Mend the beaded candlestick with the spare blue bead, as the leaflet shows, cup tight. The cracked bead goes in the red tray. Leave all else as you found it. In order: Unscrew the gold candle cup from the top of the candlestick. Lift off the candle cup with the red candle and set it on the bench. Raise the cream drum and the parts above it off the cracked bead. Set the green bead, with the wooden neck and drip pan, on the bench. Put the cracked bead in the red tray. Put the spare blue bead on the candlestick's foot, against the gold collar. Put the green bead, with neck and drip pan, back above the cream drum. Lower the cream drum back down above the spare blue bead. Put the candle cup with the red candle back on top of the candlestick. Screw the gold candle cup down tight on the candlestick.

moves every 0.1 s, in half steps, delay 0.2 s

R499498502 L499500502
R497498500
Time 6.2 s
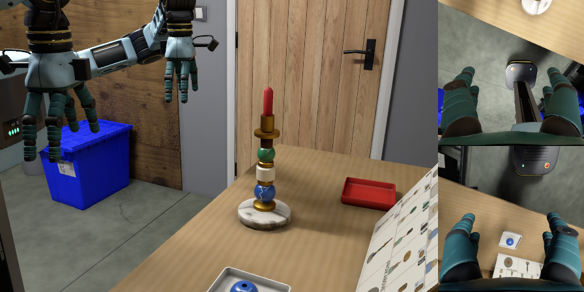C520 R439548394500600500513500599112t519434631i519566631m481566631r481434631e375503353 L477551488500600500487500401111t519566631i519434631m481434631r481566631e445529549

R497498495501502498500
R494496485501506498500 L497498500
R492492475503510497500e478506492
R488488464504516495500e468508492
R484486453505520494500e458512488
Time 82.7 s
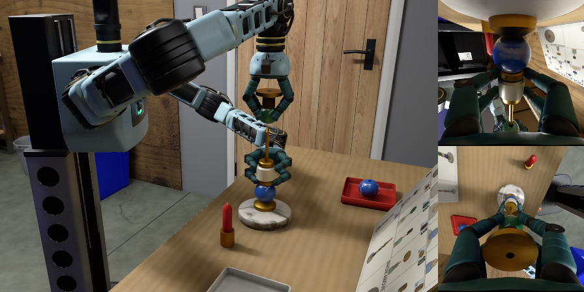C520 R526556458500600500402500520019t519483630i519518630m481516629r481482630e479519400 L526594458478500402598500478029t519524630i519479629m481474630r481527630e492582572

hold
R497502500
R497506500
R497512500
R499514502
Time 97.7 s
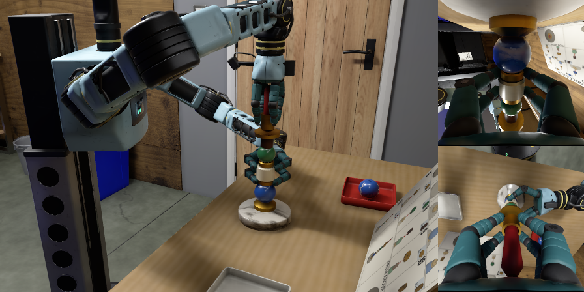C520 R526558458500600501521499598020t519482631i519518631m481518631r481481631e478516400 L526594459478500402598500478029t519525630i519479630m481474630r481527630e492582572

R499498502500364500500
R499500502500364500500e510514500
R499500502500366500500
R499500502498366499500
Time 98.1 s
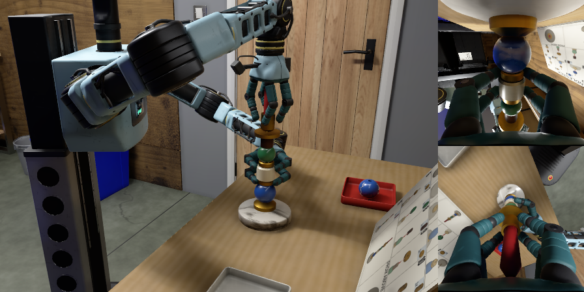C520 R526558458500600501441500581020t519482631i519518631m481518631r481481631e479519399 L526594459478500402598500478029t519525630i519479630m481474630r481527630e492582572

R499500502498364499500e507514501
R497500500500364500500
R497498500500364500500t500505500i500495500m500495500r500505500
R497498500500364500500e507512501
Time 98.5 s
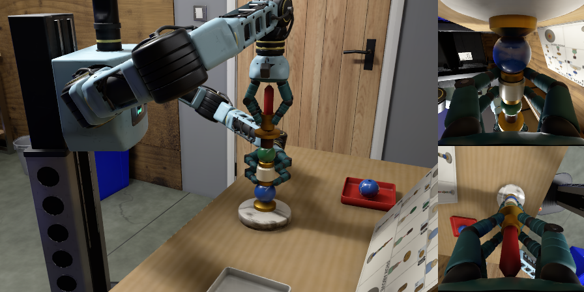C520 R526558458500600500401500511020t519482631i519518631m481518631r481481631e481522399 L526594459478500402598500478029t519525630i519479630m481474630r481527630e492582572

R499498502500372500500t500505500i500495500m500495500r500505500
R499500502500410500500t500502499i500497499m500497499r500502499
Rt500506497i500490496m500490496r500510496
Rt500512494i500481491m500481491r500519491
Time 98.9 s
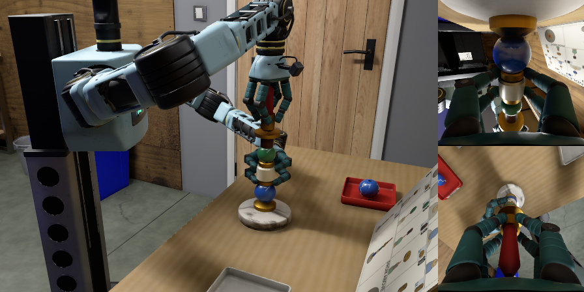C520 R526558458500600500418500443011t519487631i519514631m481514631r481485631e482524399 L526594459478500402598500478029t519524630i519479630m481474630r481527630e492582572

Rt500513495i500481491m500481491r500520491
Rt499509497i500488495m500486494r500513494
R499496502501508498500i500490496r500512495
R499496502498546499500t499504499i500491497m500490496r500511496
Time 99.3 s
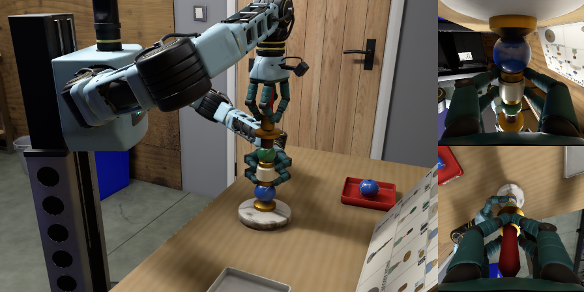C520 R526558458500600500431500428000t520494628i519506628m481508629r481491629e482525399 L526594459478500402598500478029t519525630i519479630m481474630r481527630e492582572

R499498502498590499500t499503499i500493497m500491496r500509497e496486502
R499498502500622500500t499502499i500495498m500493497r500507497
R499498502500634500500t499501500i500496499m500494498r500506498
R499498502500636500500i500498499m500495498r500504498e493484502
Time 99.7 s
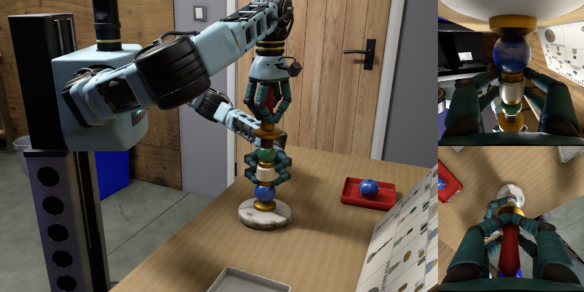C520 R526558458500600500411500455000t519493629i519507629m481509630r481491630e482524399 L526594459478500402598500478029t519525630i519479630m481474630r481527630e492582572

R499498502500636500500t499500500m500496499r500503499
R498498499500636500500t499499500i500500499m500497499r500502499
R498498499500636500500i500501500m500498499r500502500e493484502
R498498499500636500500t499499501r500501500
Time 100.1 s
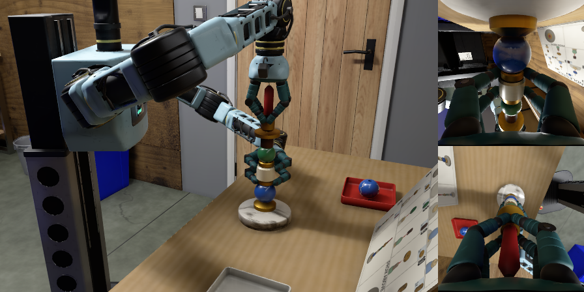C520 R526558458500600500406500535000t519492630i519507630m481510630r481490630e480521399 L526594459478500402598500478029t519525630i519479630m481474630r481527630e492582572

R498498499500636500500i500501501m500498500
R498498499500636500500m500498500r500499500e493482505
R498498499500636500500
R497500500500636500500i500501500m500498499
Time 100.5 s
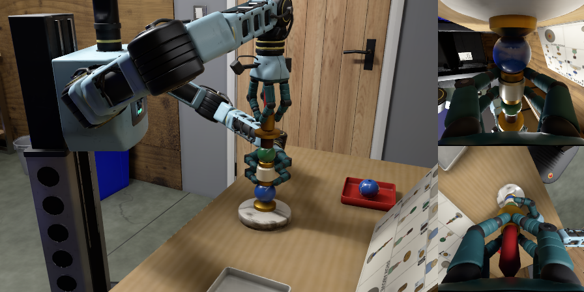C520 R526558458500600500463500593000t519492630i519509630m481511631r481490630e479519399 L526594459478500402598500478029t519525630i519479630m481474630r481527630e492582572

R498500499500636500500e492482504
R496500499500636500500m500498499
R496500499500636500500t500499500
R496500499500636500500e491482505
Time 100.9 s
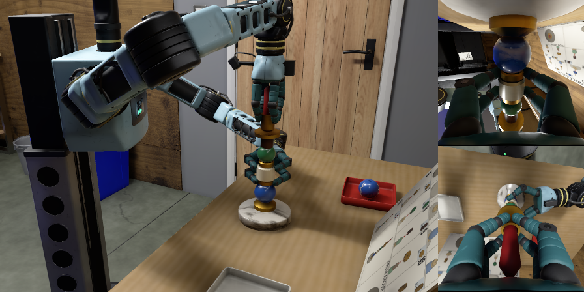C520 R526558458500600500535500594001t519492630i519509630m481511631r481490630e478516400 L526594459478500402598500478029t519524630i519479630m481474630r481527630e492582572

R497498500500636500500
R497498500500636500500e489478507
R497498500500636500500
R497500500501636498500e489478507
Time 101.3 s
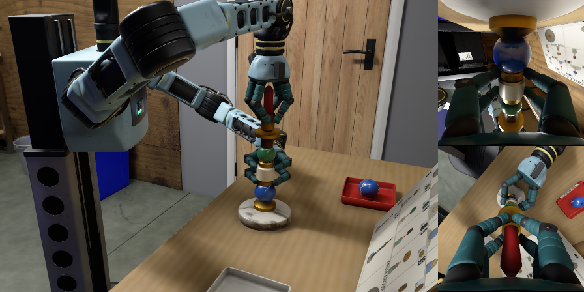C520 R526558458500600500596500527002t519491630i519510630m481512631r481490630e476512401 L526594459478500402598500478029t519525630i519479630m481474630r481527630e492582572

R497500500500636500500
R497498500500636500500e487476510
R496498499500636500500
R496498499500636500500
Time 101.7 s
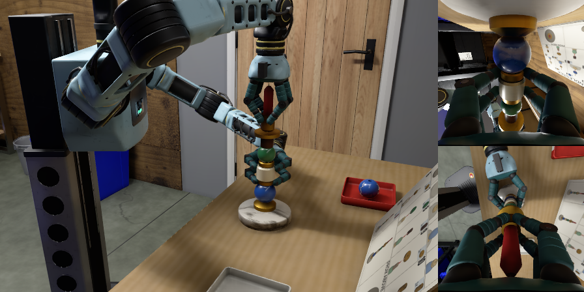C520 R526558458500600500585500447003t519491630i519510630m481512631r481489630e474509402 L526594459478500402598500478029t519525630i519479630m481474630r481527630e492582572

R496498499500636500500e487474513
R497498500500636500500
R496498502498628499500t499500500i500501500m500498499
R496498502500590500500t499498501i500502501m500501500r500499501
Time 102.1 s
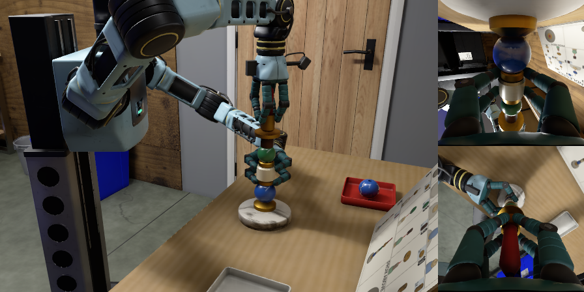C520 R526558458500600501517501401003t519490630i519510630m481512631r481489630e472505403 L526594459478500402598500478029t519524630i519479630m481474630r481527630e492582572

R497498500500538500500t499494501i500506501m500504500r500496501
R497500500500468500500t499492501i500508501m500506500r500494501e503502500
R496500502498412499500t500493500r500493500
R499500502498378499500
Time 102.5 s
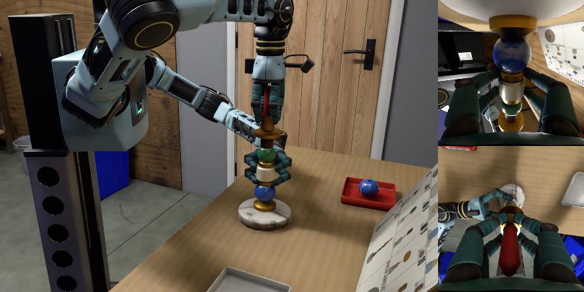C520 R526558458500600501470501404010t519487631i519513631m481514631r481487631e470502405 L526594459478500402598500478029t519525630i519479630m481474630r481527630e492582572

R499500502500366500500e516526490
R500500500500364500500r500499500
R497500500500364500500
R497498500500364500500t500501500e515522491
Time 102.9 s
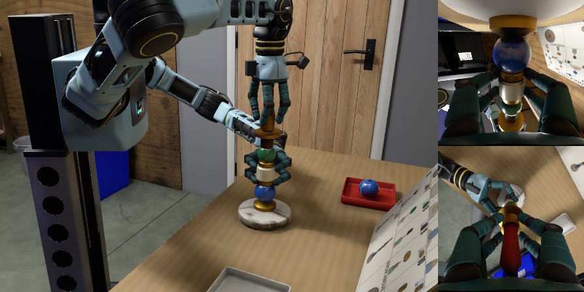C520 R526558458500600500541500409020t519481631i519518631m481518631r481482631e472505403 L526594459478500402598500478029t519525630i519479630m481474630r481527630e492582572

R497500500500364500500
R499500502500364500500
R499500502500364500500e513520497
R499498502500364500500r500501500
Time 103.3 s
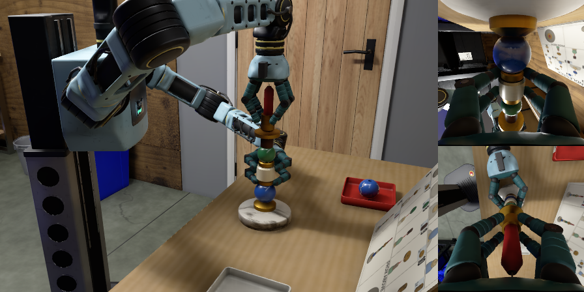C520 R526558458500600500595500469020t519482631i519518631m481518631r481481631e474509401 L526594459478500402598500478029t519525630i519479630m481474630r481527630e492582572

R499498502500364500500
R499500502500364500500e513518497
R499500502499364502500
R497500500500364500500
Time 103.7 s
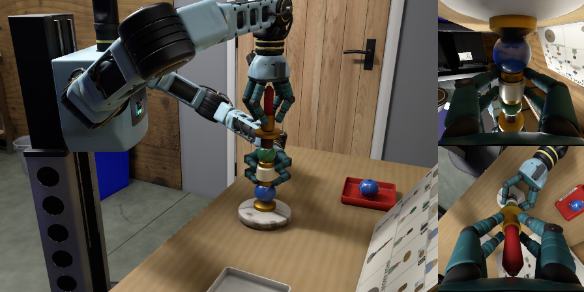C520 R526558458500600501586499550019t519482631i519518631m481518631r481482631e476513400 L526594459478500402598500478029t519525630i519479630m481474630r481527630e492582572

R497500500500366500500e508518496
R497500500500366500500
R499498502498364499500
R499498502498364499500e510514500
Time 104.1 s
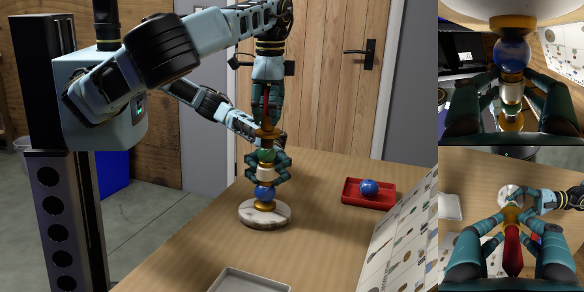C520 R526558458500600501531499595019t519482631i519518631m481518631r481482631e478516399 L526594459478500402598500478029t519525630i519479630m481474630r481527630e492582572

R499498502500364500500
R499500502500364500500e507512501
R499500502500364500500
R499500502498364499500
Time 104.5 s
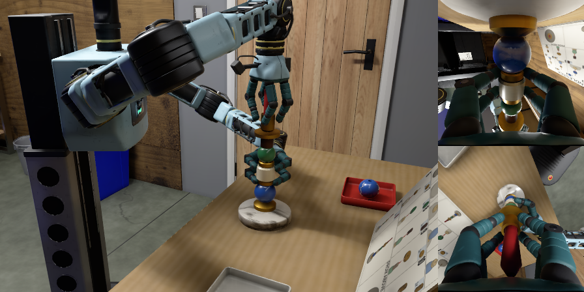C520 R526558458500600501441500581019t519482631i519518631m481518631r481482631e479519399 L526594459478500402598500478029t519525630i519479630m481474630r481527630e492582572

R499500502498364499500e507512501
R497500500500364500500
R497498500500364500500t500505500i500494500m500495500r500505500
R497498500500366500500e507514501
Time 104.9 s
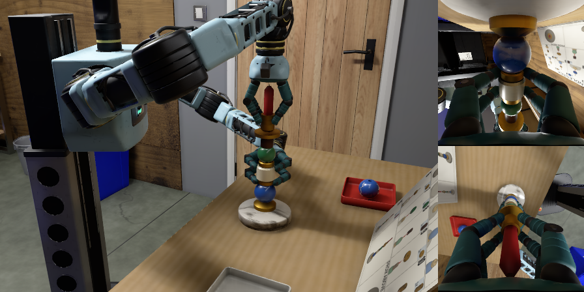C520 R526558458500600500401500511019t519482631i519518631m481518631r481482631e481522399 L526594459478500402598500478029t519525630i519479630m481474630r481527630e492582572

R499500502500372500500t500505500i500494500m500495500r500505500
R499500502500412500500t500503499i500495498m500495498r500505498
R499500502500454500500t500508497i500488495m500488495r500513495
Rt499514494i500480490m500480490r500521490
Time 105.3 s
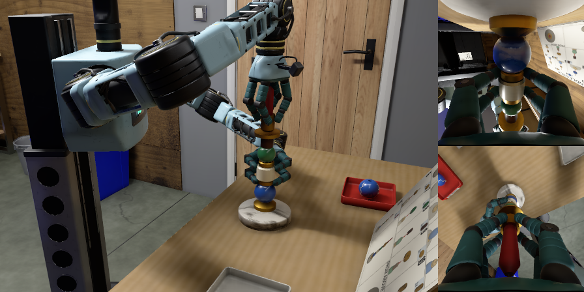C520 R526558458500600500423500436009t519488631i519513631m481513631r481486631e482524399 L526594459478500402598500478029t519525630i519479630m481474630r481527630e492582572

Rt499508497i500489495m500488495r500513495
Rt499505498i500492497m500490496r500510496
Rt499501499i500495498m500493497r500507497
Rt499500500i500497499m500496498r500505498
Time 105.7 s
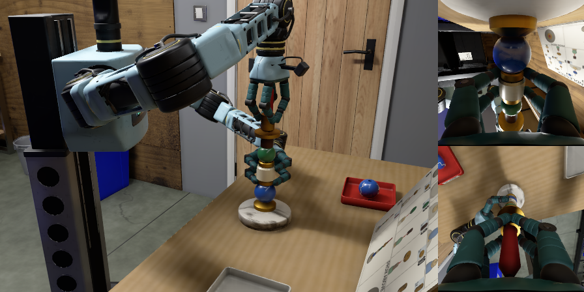C520 R526558458500600500431500427000t519493629i519507629m481509630r481491630e482525399 L526594459478500402598500478029t519525630i519479630m481474630r481527630e492582572

R497498500500526500500t499499500i500499500m500498499r500502499
R499498502500570500500e496488502
R497498503500610500500
R499498502498630499500m500496499r500504499
R499498502498634499500t499502499i500497498m500494498r500506498e494486501
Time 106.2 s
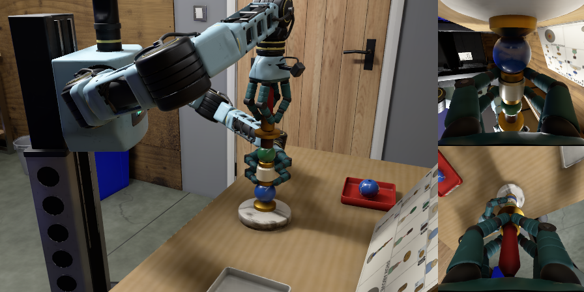C520 R526558458500600500416500446000t519491630i519507630m481511630r481490630e482524399 L526594459478500402598500478029t519525630i519479630m481474630r481527630e492582572

R499498502500636500500t499503499i500495498m500492497r500507497
R499498502500636500500e493482502
R497498500500636500500
R497498500500636500500m500493498r500506498
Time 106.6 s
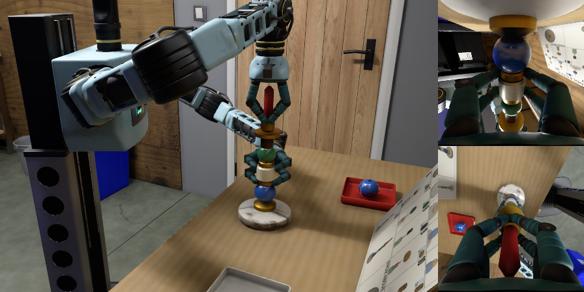C520 R526558458500600500401500515000t519491629i519507629m481510630r481491630e481522399 L526594459478500402598500478029t519525630i519479630m481474630r481527630e492582572

R498498499500636500500t500501500i500497499m500494498r500505498e493484502
R498498499500636500500i500498499m500495499r500504499
R498498499500636500500t499500500i500499499m500496498r500503499
R498498499500636500500i500500499m500497499r500502499e493482505
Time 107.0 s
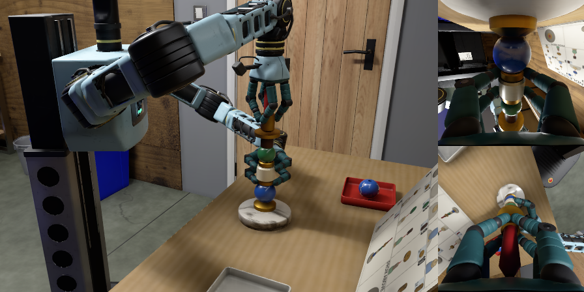C520 R526558458500600500445500583000t519492630i519507630m481510630r481491630e479519399 L526594459478500402598500478029t519525630i519479630m481474630r481527630e492582572

R498498499500636500500t499499500i500501500m500498499r500501499
R497496500500636500500m500498500e491478505
R497498500500636500500m500498499
R496498499500636500500t499500500i500498499m500496498r500503499e491480505
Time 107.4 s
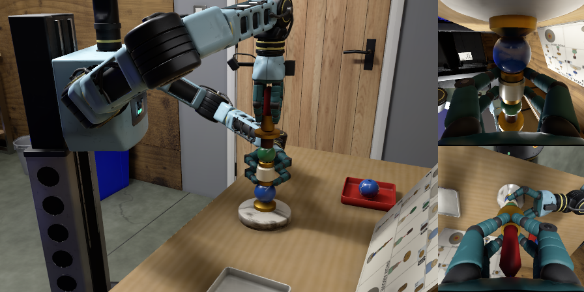C520 R526558458500600500535500594001t519491630i519509630m481511631r481490630e478516400 L526594459478500402598500478029t519525630i519479630m481474630r481527630e492582572

R496498499500636500500t500501500i500497499m500494498r500504499
R496498499500636500500t500502499i500495498m500493497r500505498
R496498499500636500500m500492497r500505498e491480508
R497498500500636500500i500496499m500494498r500504499
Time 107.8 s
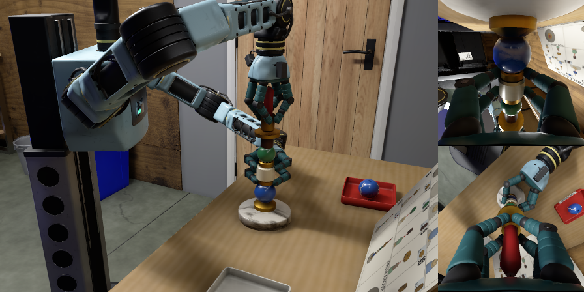C520 R526558458500600500593500537001t519491630i519509630m481512631r481491630e476513400 L526594459478500402598500478029t519525630i519479630m481474630r481527630e492582572

R497496500500636500500t499501500r500503499e488476508
R497496500500636500500
R497498500500636500500t499501500i500497499e487474510
R496498499500636500500t499500500i500498499m500496499r500502499
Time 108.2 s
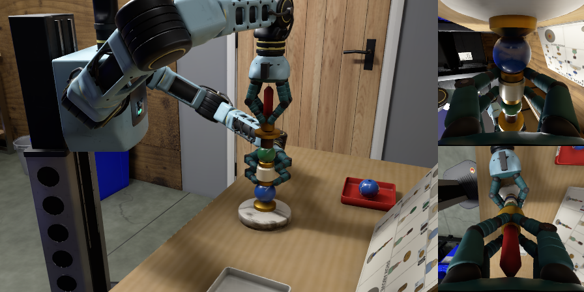C520 R526558458500600500590500456001t519491630i519508630m481511631r481491630e475509402 L526594459478500402598500478029t519524630i519479630m481474630r481527630e492582572

R496498499498636499500i500499500m500497499r500501500
R496498499498636499500t499499500i500501500e487474513
R496498502498636499500m500498499r500501500
R496498502500612500500m500499499r500500499
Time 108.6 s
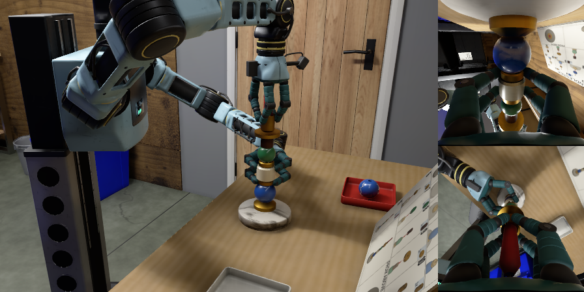C520 R526558458500600500527500404001t519491630i519508630m481511631r481490631e472505403 L526594459478500402598500478029t519524630i519479630m481474630r481527630e492582572

R496498502500568500500t500497501i500504501m500502500r500497500
R496498502500502500500t500493501i500508501m500506500r500493500
R496498502500436500500t500492501i500508501m500506501r500492501e505510497
R497498500500390500500t499494500i500508500m500505500r500493500
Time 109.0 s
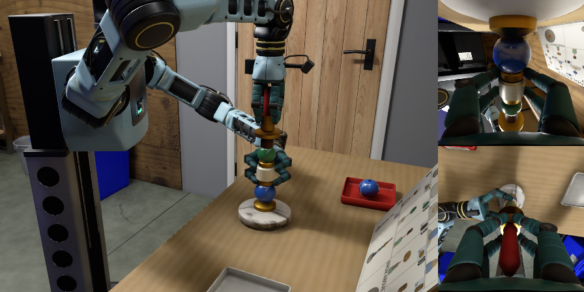C520 R526558458500600500469500405005t519489631i519510630m481512631r481489630e471502405 L526594459478500402598500478029t519525630i519479630m481474630r481527630e492582572

R499498502500370500500i500504500r500497500
R500500500500366500500r500499500e516524490
R500500500500364500500
R499500502500364500500t500501500i500499500
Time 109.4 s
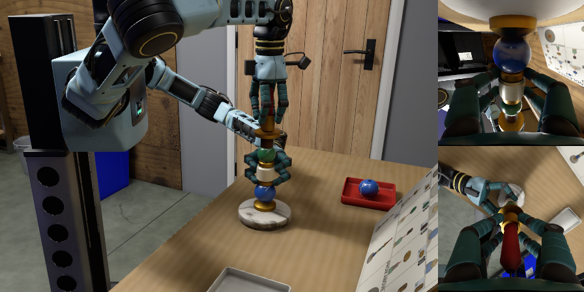C520 R526558458500600500531500405021t518482631i519519631m481518631r481482631e472505403 L526594459478500402598500478029t519525630i519479630m481475630r481527630e492582572

R497500500500364500500e512522492
R497500500500364500500
R497500500500364500500
R499500502500364500500e511520496
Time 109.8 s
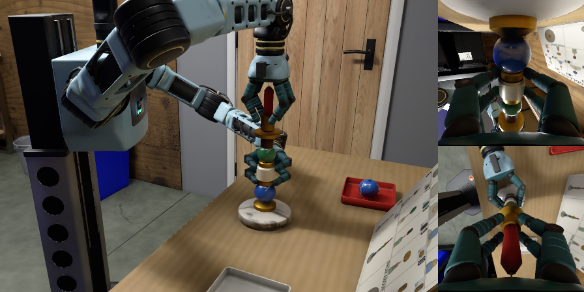C520 R526558458500600500591500459019t518482631i519518631m481518631r481482631e474509402 L526594459478500402598500478029t519525630i519479630m481475630r481527630e492582572

R499500502500366500500
R499498502500366500500
R499498502500364500500e513518497
R499500502499364502500
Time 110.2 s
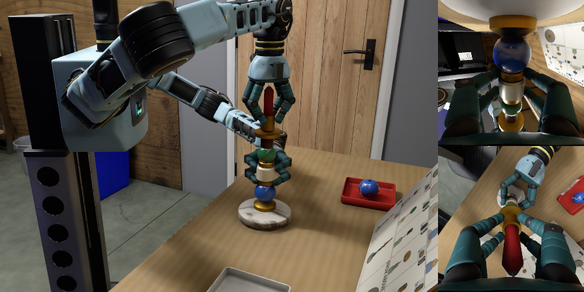C520 R526558458501600500591499540019t518482631i519518631m481518631r481482631e476512400 L526594459478500402598500478029t519525630i519479630m481475630r481527630e492582572

R499500502500364500500e510514500
R497500500500364500500
R497500500500364500500
R499498502498364499500e510514500
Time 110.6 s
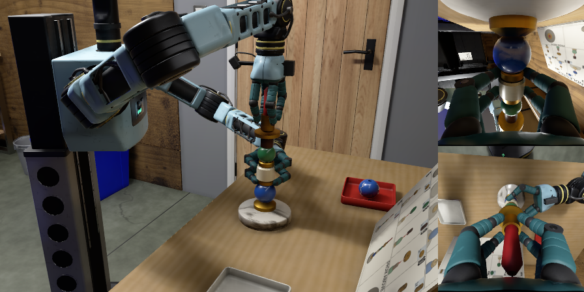C520 R526558458500600500531500595019t518482631i519518631m481518631r481482631e478516400 L526594459478500402598500478029t519525630i519479630m481475630r481527630e492582572

R499500502498364499500
R499500502500364500500
R497500500500366500500e509512502
R497498500500366500500
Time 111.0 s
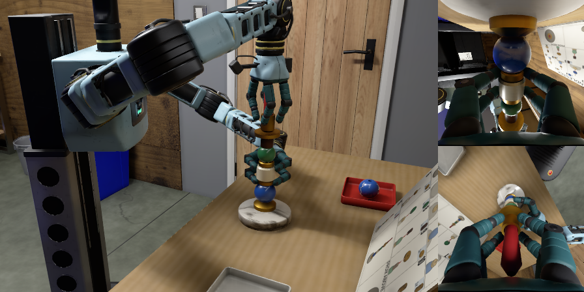C520 R526558458500600500450500587019t518482631i519518631m481518631r481482631e479519399 L526594459478500402598500478029t519525630i519479630m481475630r481527630e492582572

R499498502498364499500
R499500502498364499500e509514502
R499500502498364499500
R499500502500364500500t500504500i500495500m500496500r500505500
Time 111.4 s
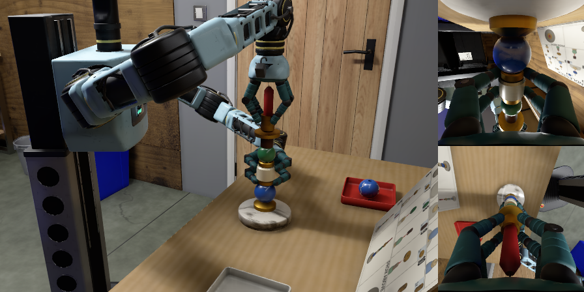C520 R526558458500600500402500521019t518482631i519518631m481518631r481482631e480521399 L526594459478500402598500478029t519525630i519479630m481475630r481527630e492582572

R499498502500364500500e507512501
R497500500500390500500t500505500m500496500
R497500500500434500500t500501500i500499500r500501500
Rt500505498i500492497m500492497r500509497
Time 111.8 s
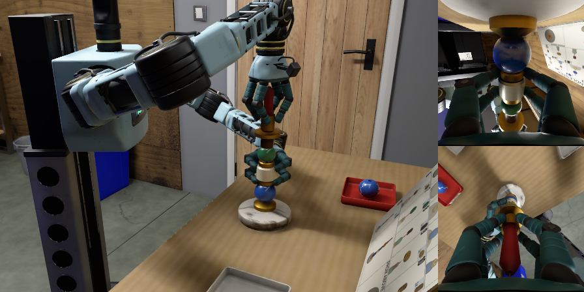C520 R526558458500600500413500451013t518485631i519515631m481516631r481485631e482524399 L526594459478500402598500478029t519525630i519479630m481475630r481527630e492582572

Rt500510495i500483492m500484493r500517492
Ri500485493
Rt500507497i500492496m500492496r500509495
Rt500507497i500490495m500490495r500510495
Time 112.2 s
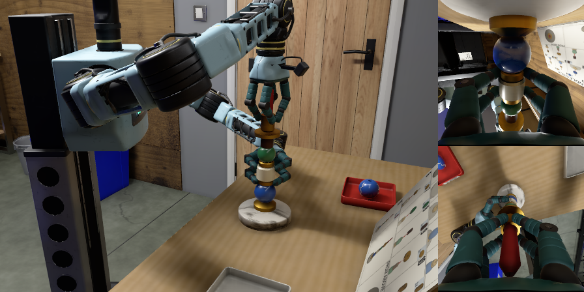C520 R526558458500600500431500428003t519489630i519508629m481509629r481491629e482525399 L526594459478500402598500478029t519525630i519479630m481475630r481527630e492582572

R497496500
R497494500i500490496
Rm500491496
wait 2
R497496500500546500500
R497496500500592500500e496488502
R497496500500626500500t499508497i500489495m500489495r500513495
R497496500500634500500t499509496i500487493m500487493r500515493
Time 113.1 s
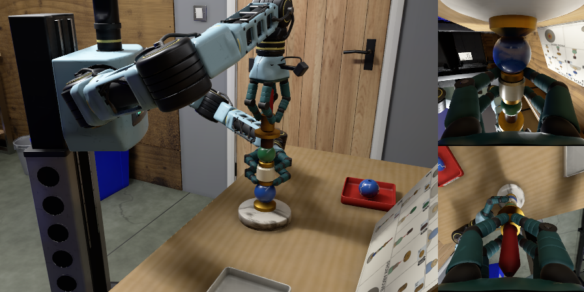C520 R526558458500600500426500432001t519490629i519507629m481509629r481491629e482525399 L526594459478500402598500478029t519525630i519479630m481475630r481527630e492582572

R498496499500636500500t499509496i500486492m500484492r500517492e495484503
R498496499500636500500t499511496i500483491m500482491r500519490
R498494499500636500500
R498494499500636500500i500484491m500485492e495482503
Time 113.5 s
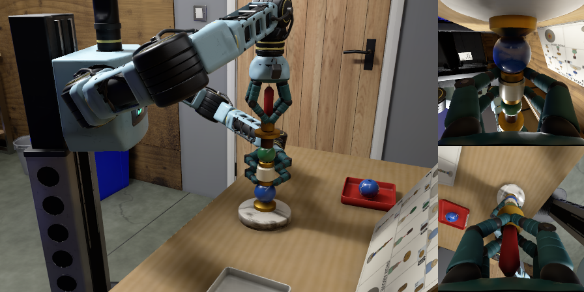C520 R526558458500600501400500505000t519492628i519506628m481507628r481492629e481522399 L526594459478500402598500478029t519525630i519479630m481475630r481527630e492582572

R498496499500636500500t499507497i500487493m500487494r500515493
R496496499500636500500t499504499i500491496m500491497r500511496
R496496499500636500500t499501500i500495498m500495499r500507498e493482505
R497496497499636502500t499500500i500497499m500497499r500504498
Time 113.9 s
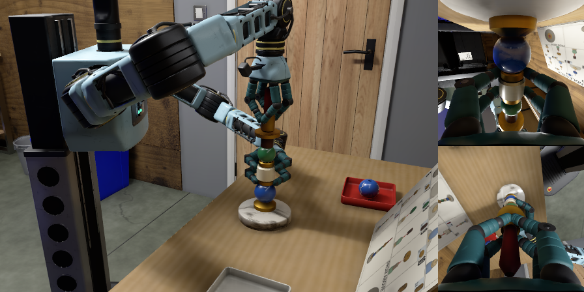C520 R526558458500600501437500577000t519495628i519506629m481506628r481493629e479520399 L526594459478500402598500478029t519525630i519479630m481475630r481527630e492582572

R497496497500636500500t499499500i500498499m500498499r500502498
R497496497500636500500t499498501i500499500m500499500r500501499e493482505 Li500516493m500522492
R496496499500636500500t499498501i500501500m500499500r500500499
R496496499500636500500m500500501r500499500e491478505
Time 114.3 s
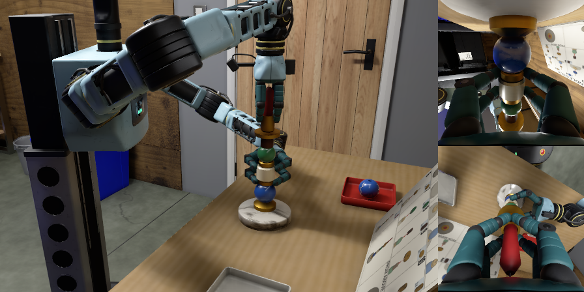C520 R526558458500600500504500600000t519493629i519507630m481508629r481492630e478517399 L526594459478500402598500478029t519525630i519479630m481475630r481527630e492582572

R496498499502636501500t499498501
R496498499500636500500r500499501e491480505
R497498500500636500500t499498501i500501500m500499500
R498500499500636500500e491478508
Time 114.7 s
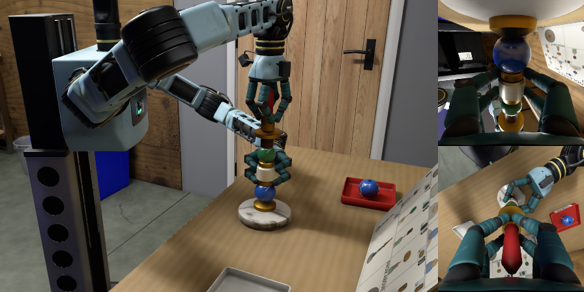C520 R526558458500600500583500555001t519492630i519509630m481510631r481491630e477513400 L526594459478500402598500478029t519525630i519479629m481474630r481527630e492582572

R498500499500636500500m500500499r500499500
R498500499500636500500t500499500
R497500497500636500500e488478508
R497498497500636500500
